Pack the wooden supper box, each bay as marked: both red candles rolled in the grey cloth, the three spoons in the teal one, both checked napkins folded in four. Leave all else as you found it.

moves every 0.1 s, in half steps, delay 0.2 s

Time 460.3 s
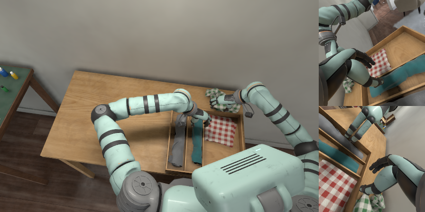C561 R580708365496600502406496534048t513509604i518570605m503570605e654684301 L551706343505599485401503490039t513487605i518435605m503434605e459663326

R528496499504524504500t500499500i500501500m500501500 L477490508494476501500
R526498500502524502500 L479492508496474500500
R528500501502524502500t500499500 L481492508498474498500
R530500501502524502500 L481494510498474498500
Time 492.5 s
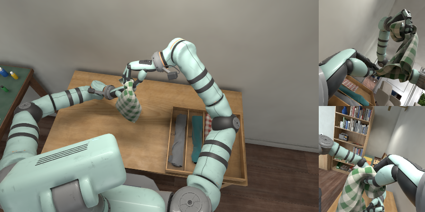C561 R480637347456577454410466528000t513530606i518542605m504542606e563654320 L477677354552488416424539447000t510459603i518459605m501457606e384672334

R500464500e493458491 L500464500t507474486i497520489e515464493
R500466502e493460491 L500466500e515464493
R500476500e495466491 L500476498e517470491
R502490500 L500488498e514486495
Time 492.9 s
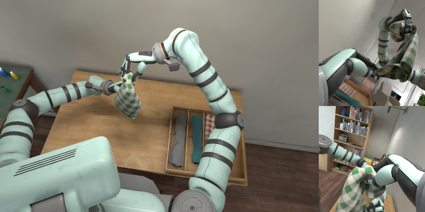C561 R480628348456577454410465528000t513530606i518542605m504542606e562643318 L477668354552488416424539448000t510458603i518459605m501457606e386663332

L500496498
hold
hold
hold
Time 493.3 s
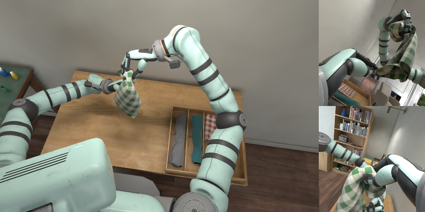C561 R481628348456577454410465528000t513530606i518542605m504542606e562641317 L477667354552488416424539447000t510458603i518458605m501457606e388661331

L500494496500500500500
hold
L500496496
hold
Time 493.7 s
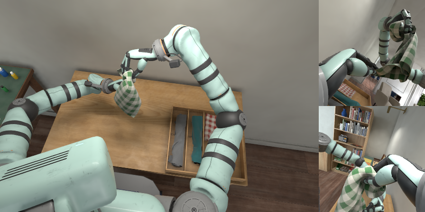C561 R481627348456577454410466528000t513530606i518542605m504542606e562641317 L477667354552488416424538447000t510458603i518458605m501457606e387661332

hold
R502498500498504500500 L494494501498490502500
R504498500498508500500 L486490503494480503500
R506500501498510498500 L480488504491476505500
R508500505498510498500 L477486506493474505500
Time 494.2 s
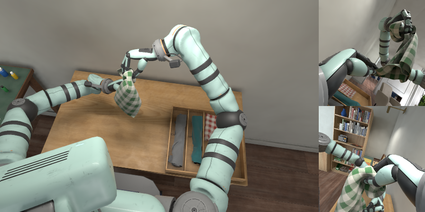C561 R481628349455577454411466530000t513530606i518542605m504542606e563642317 L477667355557487419427537443000t510458603i518458605m501457606e383661330

R511502507498510500500 L477484510493472505500
R511502507498512500500 L475484512491474505500
R513502509498512498500 L475484512491474505500
R513504509496510498500 L475482512491474505500
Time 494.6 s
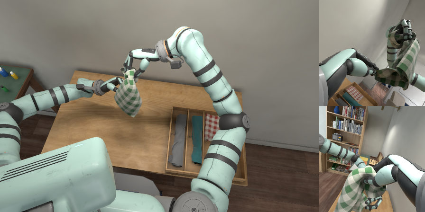C561 R483629350452576457413467538000t513530606i518542605m504542606e566642315 L472664358573486433438530427000t510458603i518458605m501457606e372660325

R513504507496510500500 L475480512491474505500
R513504507498510500500 L477480512494474503500
R511504509498510498500 L479480510494474503500
R511504509498512498500 L481478508491474505500
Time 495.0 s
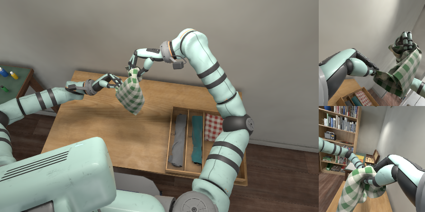C561 R486630353449576459417469546000t513530606i518542605m504542606e568643314 L467661362585485450453523415000t510458603i518458605m501457606e363659319

R511506507498512498500 L483478507491472505500
R512508505498510500500 L485478507493472505500
R512510505498510500500 L486478505494474503500
R513510507498512498500 L488476505492474503500
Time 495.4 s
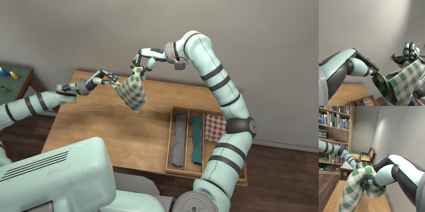C561 R488632355447576462420471552000t513530606i518542605m504542606e570643312 L463657364593486467469517406000t510457603i518459605m501458606e359660314

R513512507498510498500 L488474505491474505500
R511516507498510498500 L488474505493474505500
R511516507496512500500 L490474505492474503500
R511516507496512500500 L490472505492474503500
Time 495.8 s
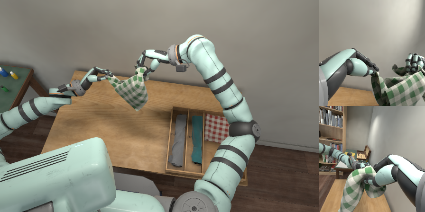C561 R490635357445576465424472559000t513530606i518542605m504542606e572644310 L460653367598489487488510401000t510457603i518459605m501458606e357668306

R509516507498510498500 L492472503493472505500
R507516507498510498500 L494474503493472505500
R507516507498510498500 L496474504491472505500
R505516507498510498500 L500472504491474505500
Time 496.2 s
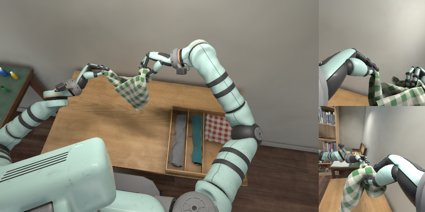C561 R492639360443575468430475567000t513530606i518542605m504542606e575647308 L458647369599493510510504401000t510457603i518459605m501458605e365684301

R503514508498512500500 L502470504495480512500
R501514510498512500500 L506468505498490520500
R499516510498510498500 L510466505500496526500
R497518510498510498500 L511466507497496528500
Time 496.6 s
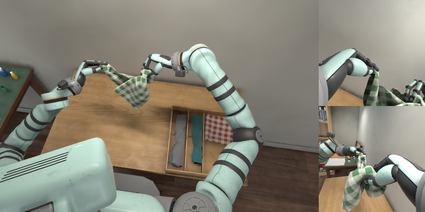C561 R493643362441575472436477573000t513530606i518542605m504542606e576648307 L457642371597501526526501403000t510457603i518458605m501458605e371684306

R497518510498512500500 L514464505498496526500e499434554
R497516510498512500500 L516464503498496526500
R497514510498512498500 L518464504497496528500
R497516510498512498500 L518466502499496528500
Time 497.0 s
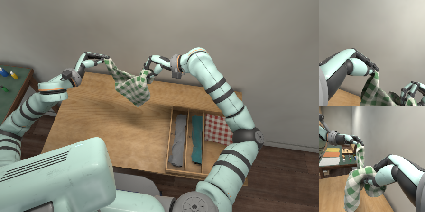C561 R493648365439575475441479578000t513530606i518542605m504542606e576650306 L460636373594518528528505404000t511456603i518459605m501458605e371674315

R497514508498510500500 L516468501500496526500
R497512508496510500500 L514472501498496526500
R497510506496512498500 L512474501498496526500
R498506504498512498500 L510478499498496526500
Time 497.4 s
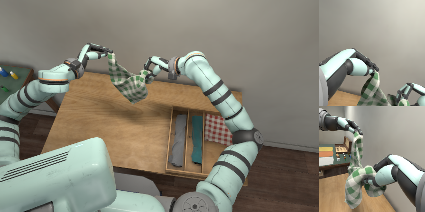C561 R492652368438575479448481583000t513530606i518542605m504542606e576651306 L464629374586539531530510405000t511456603i518459605m501458605e375657327

R500502500500508500500 L506486499498496518500
hold
L498496498500500502500
hold
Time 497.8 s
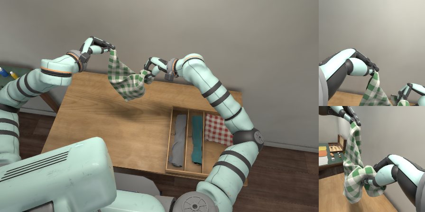C561 R492654369437575482454482587000t513530606i518542605m504542606e577651305 L465626375579552533531514406000t511456603i519459605m501458606e377649331

hold
L500498496
hold
hold
